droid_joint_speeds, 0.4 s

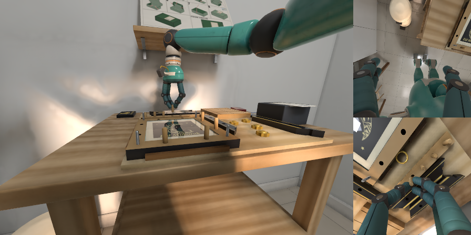R joints 109 53 -61 69 86 -100 4, 637 -202 869, 0 0 -100, 82 58 0, 2, tips 0 -11 145, 12 9 147, -12 6 145. L joints 149 83 -76 120 -50 104 -15, 359 192 1070, 0 0 -100, 0 -100 0, 126, tips 0 75 145, 12 -74 147, -12 -74 147. Torso joints 353. Base. Camera 178 -35 926, 91 -36 -22, -37 -93 0

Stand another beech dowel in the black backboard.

[-0.17, 0.48, 0.17, 0.93, 0.26, 0.01, 0.47, 1.00, 0.000, 0.000, 0.000, 0.000, 0.000, 0.000, 0.000, 0.000, 0.000, -0.01, 0.00, 0.00, 0.00, -0.01, 0.00, -0.01, 0.00, 0.000, 0.000, 0.000, 0.000, 0.000, 0.000, 0.000, 0.000, 0.000, 0.001, 0.000, 0.000, 0.000]
